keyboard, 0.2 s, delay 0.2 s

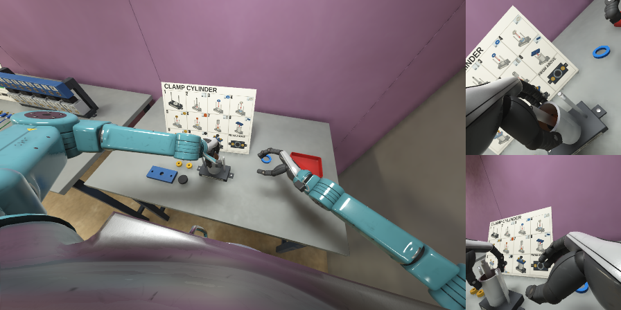R 104 479 307, -84 50 23, 15 -19 97, 46, tips 15 16 124, 21 77 125, 4 77 125. L -82 521 358, 0 100 0, -24 0 -97, 51, tips 15 -13 124, 24 -79 126, 6 -79 125. Base. Head 14 54. Camera 634, 0 81 58, 100 0 0

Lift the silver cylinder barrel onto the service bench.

R> x1 L> d1 r39 w1 x16
